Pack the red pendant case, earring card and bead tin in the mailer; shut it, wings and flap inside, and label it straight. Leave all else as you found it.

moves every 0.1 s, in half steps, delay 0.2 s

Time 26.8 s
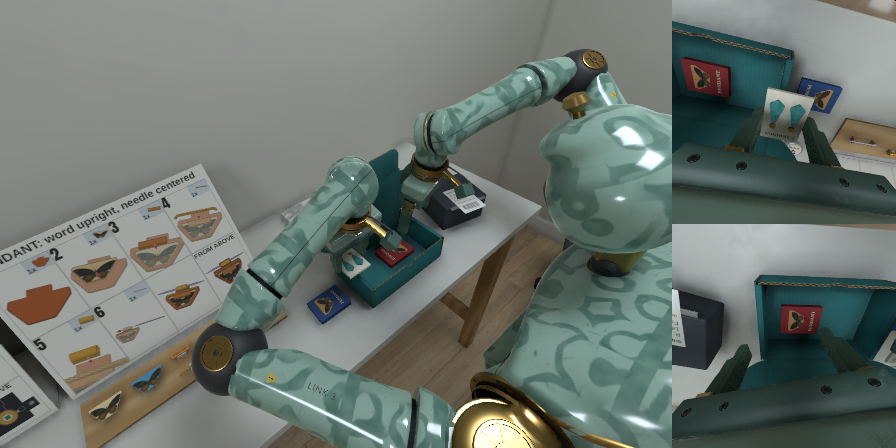C543 R532629389485599508446498416089e604568409 L493632360491599511422500437051e458599297

R547502557499434506500 L556500542e532500561
R539502563499434506500 L558500541
R527502570501434504500 L557502544
R520500574501434504500 L557500544
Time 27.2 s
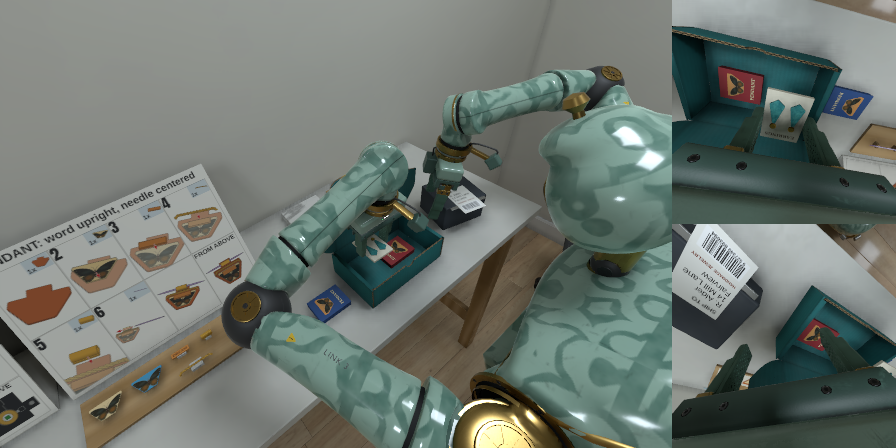C543 R543629401479598499493498400089e622580419 L505632370491599511422500437051e464597310

R512500577499434506500 L554500539
R510502578499436506500 L550500537502500499500e539502543
R507502568501446504500 L539500530e533506535
R505500549502460503500 L528500519
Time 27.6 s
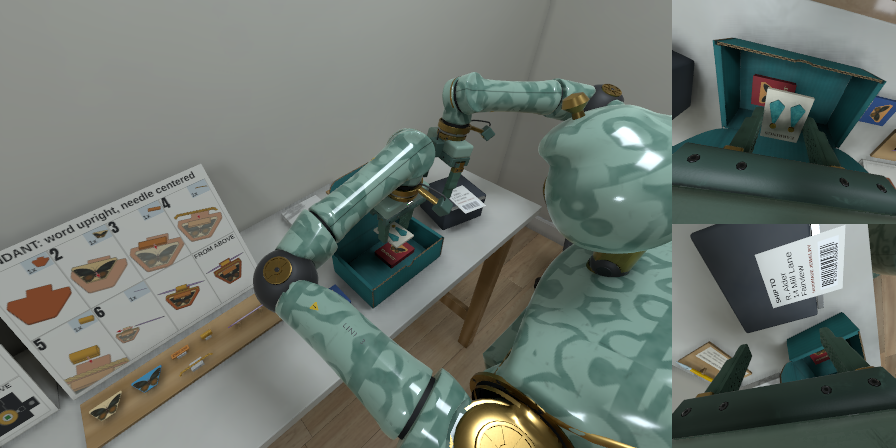C543 R547630417479597488541498409089e629591422 L517632379491599511422500437051e473595322

R501498524502478503500 L515498509
R501498507
hold
hold
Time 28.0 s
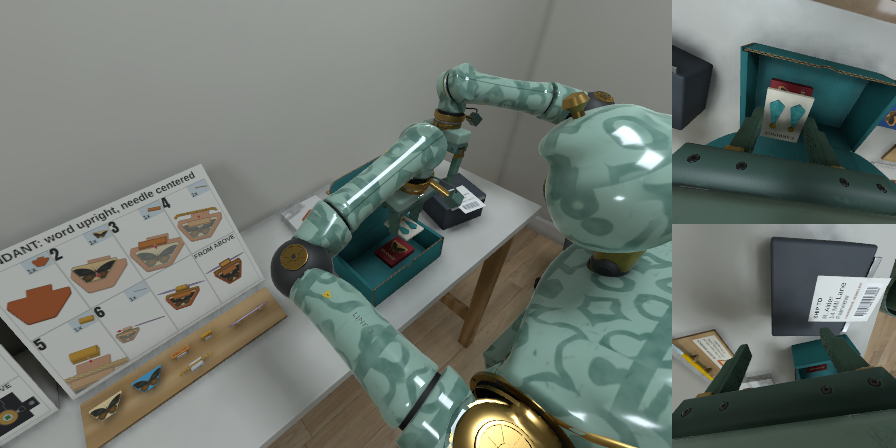C543 R548630426480597484562500422089e628595423 L522633383491599511422500437051e478595327

L490520503
L479540506500498500500
L475558507
L479564506500498500500e488560494
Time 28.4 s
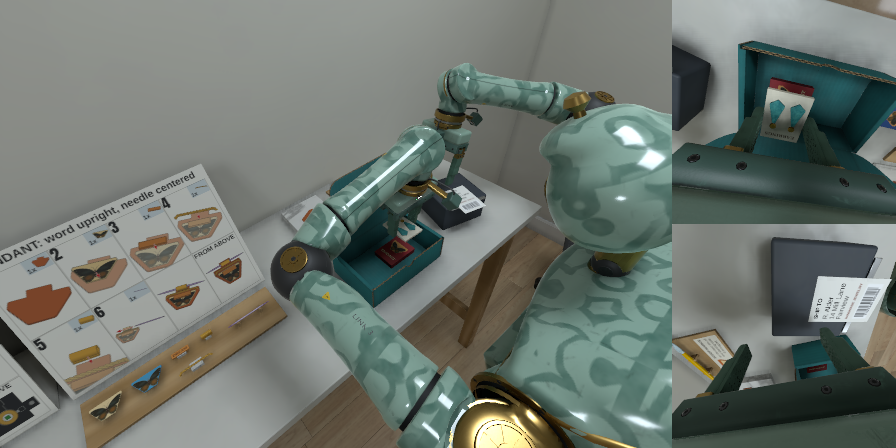C543 R548630426480597484562500421089e628595423 L520636384491599511422500437051e478596327

L490558503e493558498
L497546500
L500534500
L500526500
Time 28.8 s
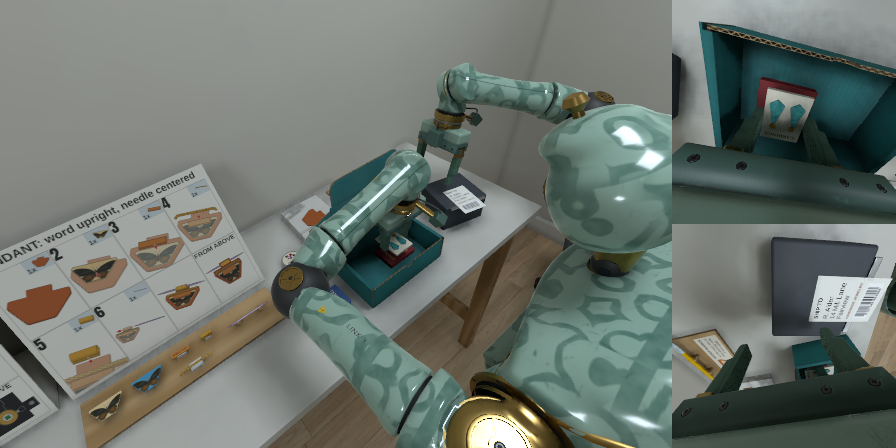C543 R548630426480597484562500421089e628595423 L517648385491599510423500436051e476608327

L502516499502500499500
hold
hold
hold
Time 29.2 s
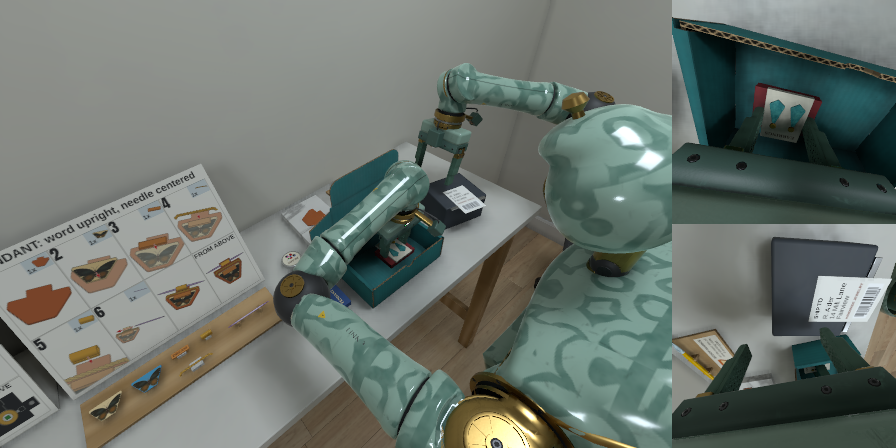C543 R548630426480597484562500421089e628595423 L516654385491599511423500436051e476613326

hold
L499498498500500500511
hold
hold
hold
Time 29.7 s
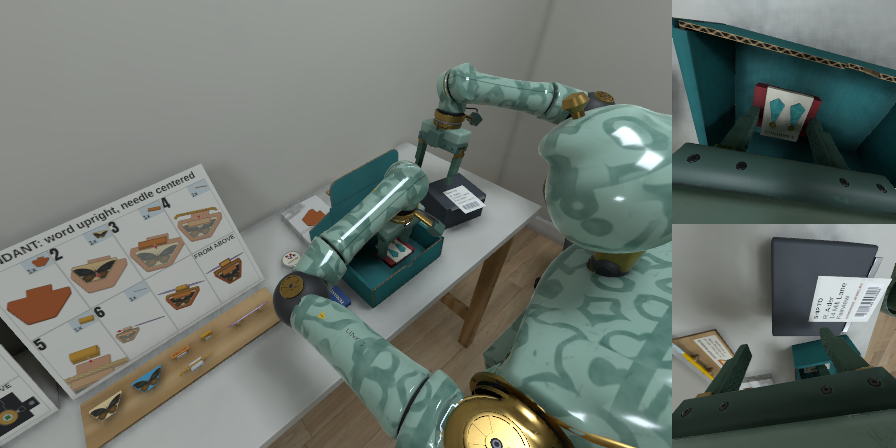C543 R548630426480597484562500421089e628595423 L516653385492599511423501436062e475613326

L502496499
L503476498
L503452495
L507426487498500501500
L507408479498502501500e501426494
L490404467498510501500e491432479
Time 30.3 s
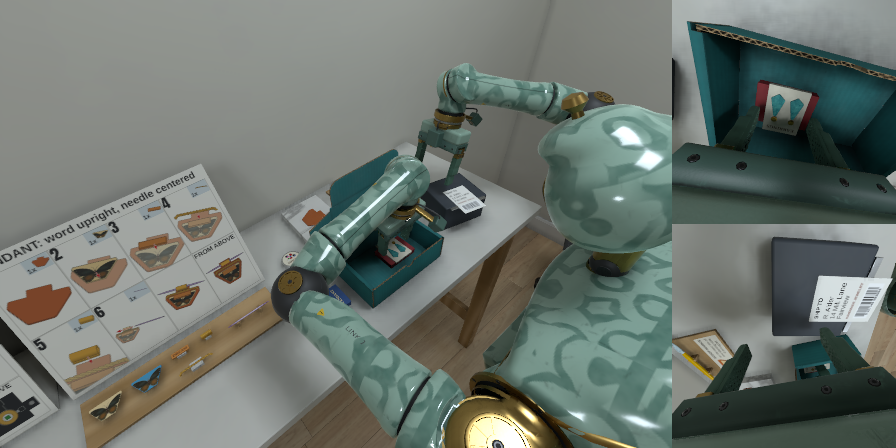C543 R548630426480597484562500421089e628595423 L517648384492599511423501436062e475608326

L467412457500520500500e475444459
L445426449500528500500e461464444
L431438445498532501500e455482436
L423444444498534501500e456476425
